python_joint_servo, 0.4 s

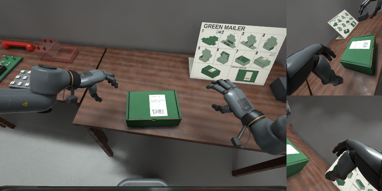R joints -45 67 17 137 154 3 -92, 446 -278 181, 66 25 -71, 66 25 71, 67, tips 16 5 124, 27 89 125, 6 89 125, -16 89 121. L joints 85 94 -120 131 9 -5 81, 473 150 176, 7 -24 -97, -74 64 -21, 68, tips 16 -5 123, 27 -89 125, 6 -89 124, -16 -89 121. Torso joints 674. Base. Head 0 54. Camera 123 0 638, 58 0 -81, 0 -100 0
right.servo_j([-0.788, 1.161, 0.301, 2.396, 2.693, 0.055, -1.609])
right.gripper.move(0.067)
right.move_thumb(0.016, 0.005, 0.124)
right.move_index(0.027, 0.089, 0.125)
right.move_middle(0.006, 0.089, 0.125)
right.move_ring(-0.016, 0.089, 0.121)
left.servo_j([1.491, 1.637, -2.092, 2.293, 0.151, -0.079, 1.406])
left.gripper.move(0.068)
left.move_thumb(0.016, -0.005, 0.123)
left.move_index(0.027, -0.089, 0.125)
left.move_middle(0.006, -0.089, 0.124)
left.move_ring(-0.016, -0.089, 0.121)
torso.move(0.674)
base.move(0.000, 0.000, 0.000)
head.move(0.001, 0.949)

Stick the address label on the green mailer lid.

right.servo_j([-0.787, 1.162, 0.300, 2.396, 2.694, 0.056, -1.609])
right.move_thumb(0.017, 0.005, 0.124)
right.move_index(0.028, 0.089, 0.125)
right.move_ring(-0.017, 0.089, 0.121)
left.servo_j([1.517, 1.640, -2.118, 2.288, 0.163, -0.070, 1.396])
left.move_thumb(0.017, -0.005, 0.123)
head.move(-0.001, 0.950)
